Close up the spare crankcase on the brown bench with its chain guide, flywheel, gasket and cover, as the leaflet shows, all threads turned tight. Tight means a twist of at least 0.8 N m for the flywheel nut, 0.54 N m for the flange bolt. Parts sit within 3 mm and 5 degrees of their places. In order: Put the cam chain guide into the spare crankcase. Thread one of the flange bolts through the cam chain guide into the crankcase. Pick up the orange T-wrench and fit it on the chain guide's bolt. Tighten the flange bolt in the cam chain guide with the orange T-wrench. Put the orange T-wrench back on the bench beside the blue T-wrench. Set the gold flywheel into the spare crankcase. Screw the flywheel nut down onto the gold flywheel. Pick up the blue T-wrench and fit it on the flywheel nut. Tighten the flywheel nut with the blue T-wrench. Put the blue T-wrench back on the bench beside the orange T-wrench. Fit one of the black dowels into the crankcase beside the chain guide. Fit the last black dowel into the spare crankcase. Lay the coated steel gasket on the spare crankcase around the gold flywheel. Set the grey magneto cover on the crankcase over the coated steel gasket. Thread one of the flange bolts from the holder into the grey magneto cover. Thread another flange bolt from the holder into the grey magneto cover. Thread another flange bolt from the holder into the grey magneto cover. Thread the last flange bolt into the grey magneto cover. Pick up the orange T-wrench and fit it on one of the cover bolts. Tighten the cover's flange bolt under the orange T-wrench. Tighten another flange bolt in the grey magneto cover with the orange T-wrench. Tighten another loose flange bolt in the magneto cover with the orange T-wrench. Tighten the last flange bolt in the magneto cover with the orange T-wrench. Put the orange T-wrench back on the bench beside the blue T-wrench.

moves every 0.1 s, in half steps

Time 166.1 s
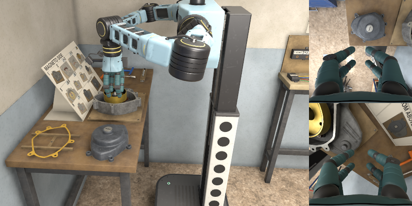C528 R448632593504600502433501575028t519479631i519523631m481522631r481478631e497567649 L465601464500600500507500600023t519519631i519480631m481480631r481520631e522554413

R489514590502484500500t500499500i500498500m500499500r500501500
R489514590502484498500t500498501m500502501
R487516589502484498500i500503501
R487518589504484499500
R486520585504486499500
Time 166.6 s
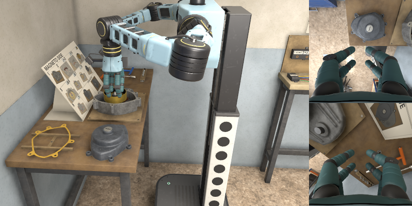C528 R445636612505600504425501566026t519479631i519521631m481521631r481480631e504567654 L465601464500600500507500600023t519519631i519480631m481480631r481520631e522554413

R487522581502486500500r500499500
R487522574502488500500
R489522570502488500500
R489522562502490500500e505498503
R490524555502490500500
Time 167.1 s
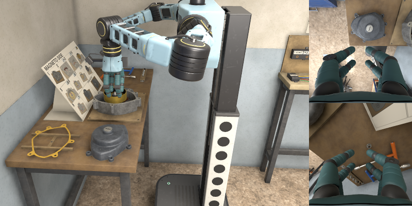C528 R442641628505600506419501559026t519479631i519521631m481521631r481479631e507567656 L465601465500600500507500600023t519519631i519480631m481480631r481520631e522554413

R492524547502492500500
R492524541502492500500
R495524532
R495524526502496502500
R498524517
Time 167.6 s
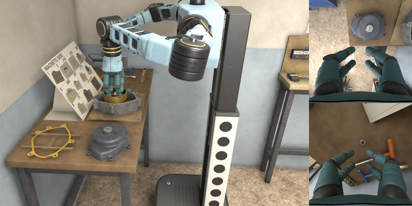C528 R440646636506600507416501555026t519479631i519521631m481521631r481479631e506568656 L465601465500600500507500600023t519519631i519480631m481480631r481520631e522554413

R500520508
R501514504500500500500
hold
hold
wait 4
R502498498
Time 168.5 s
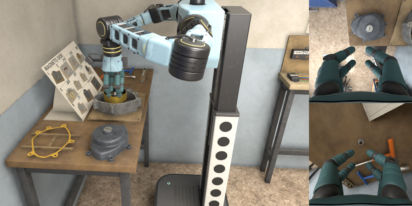C528 R440649638506600507416501555026t519479631i519521631m481521631r481479631e506569655 L465601464500600500507500600023t519519631i519480631m481480631r481520631e522554413

hold
hold
hold
R500516500500488500500
R498532500500476500500
R496546501500466500500
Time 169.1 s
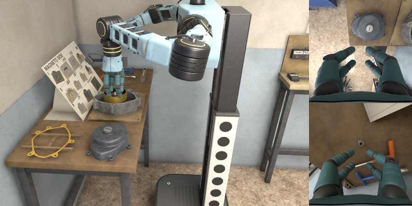C528 R439651638505600507413501550026t519479631i519521631m481521631r481479631e505570655 L465601464500600500507500600023t519519631i519480631m481480631r481520631e522554413

R494546499500464500500
R496534501500474502500
R500520500
hold
hold
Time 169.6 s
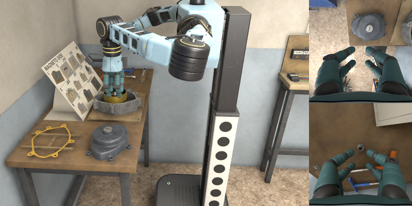C528 R438658638504600508406500535026t519479631i519521631m481521631r481479631e504573653 L465601464500600500507500600023t519519631i519480631m481480631r481520631e522554413

hold
hold
R500508500
R500518500
R502526500
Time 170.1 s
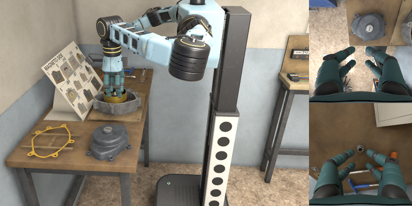C528 R438660637503600508406500535026t519479631i519521631m481521631r481479631e504573653 L465601464500600500507500600023t519519631i519480631m481480631r481520631e522554413

R502528502
R502522502
R502516500t500506500i500495500m500495500r500505500
R502508500
Rt500506500i500495500m500495500r500505500
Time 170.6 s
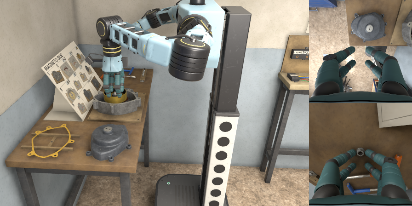C528 R438664638503600508406500535018t519484631i519518631m481517631r481482631e503575652 L465601464500600500507500600023t519519631i519480631m481480631r481520631e522554413

Rt500506500i500495500m500495500r500505500
Rt500506500i500495500m500495500r500505500
Rt500506500i500495500m500495500r500505500
Rt500501499i500499500m500495500r500505500
Ri500500499m500495500r500505500
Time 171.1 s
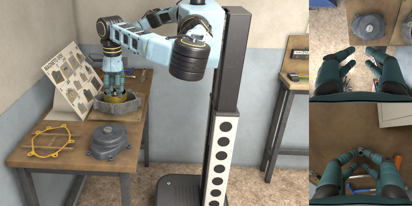C528 R438664637503600508406500535011t519487632i519515632m481511631r481489631e503575652 L465601464500600500507500600023t519519631i519480631m481480631r481520631e521554413

Rm500495500r500505500
Rm500495500r500505500
Rt500502499i500498499m500498499r500502499
Rt500505498i500492498m500494497r500505497
Rt500508497i500487495m500490494r500510494
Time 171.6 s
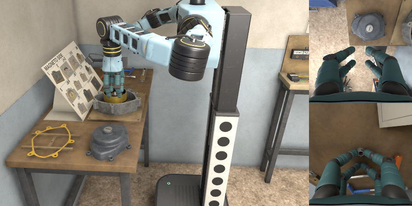C528 R438664638503600508406500535010t519488631i519514631m481506631r481493630e503575652 L465601464500600500507500600023t519519631i519480631m481480631r481520631e522554413

Rt500508497i500486495m500489494r500511494
Rt500508497
hold
hold
R513472493500496500500
R524444480500488500500
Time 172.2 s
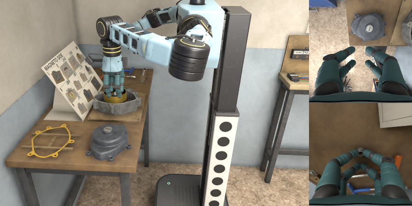C528 R439662637503600508406500534009t519488631i519513631m481506630r481494630e503575652 L465601464500600500507500600023t519519631i519480631m481480631r481520631e522554413

R544418458500474500500
R560410430500460500500
R568410399500448498500
R567416375500440498500
R555424357500436498500e477478491
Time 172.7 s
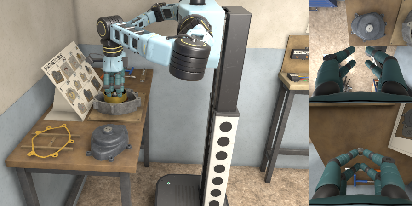C528 R451644619500600509400500502009t519488631i519513631m481506630r481494630e510568658 L465601465500600500507500600023t519519631i519480631m481480631r481520631e522554413

R542434346500436498500
R528442338500438498500
R515450333500440498500
R504458331500440498500
R494464331498442498500
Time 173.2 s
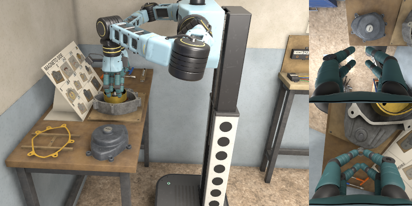C528 R454633584496599509409501458009t519488631i519513631m481506630r481494630e495566648 L465601464500600500507500600023t519519631i519480631m481480631r481520631e521554413

R486474341498448498500
R481484355498454498500
R480494378498460500500
R482504398498468500500
R486516427498478500500
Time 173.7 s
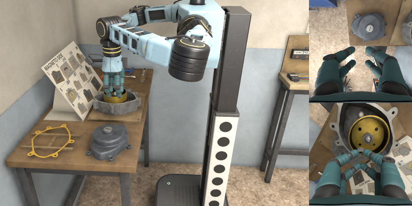C528 R450631556495600508426502432009t519488631i519513631m481506630r481494630e480567625 L465602464500600500507500600023t519519631i519480631m481480631r481520631e521554413

R490524453
R495522477
R498514490
R500506498498500502500
hold
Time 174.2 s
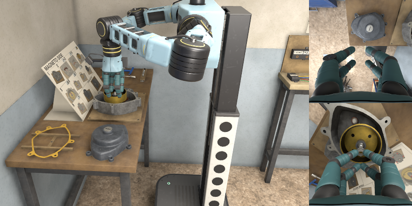C528 R449634552495600507429501430009t519488631i519513631m481506630r481494630e478569619 L465601464500600500507500600023t519519631i519480631m481480631r481520631e522554413

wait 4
R503498503
hold
hold
hold
R503512503
R503524503
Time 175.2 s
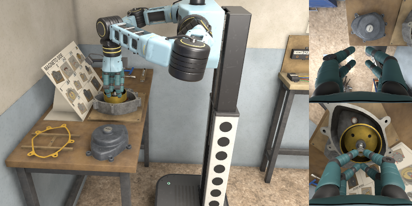C528 R449635552494600507429501430009t519488631i519513631m481506630r481494630e478569619 L465601464500600500507500600023t519519631i519480631m481480631r481520631e522554413

R503526503
R502520502
R502514502
R504512501
R502512502
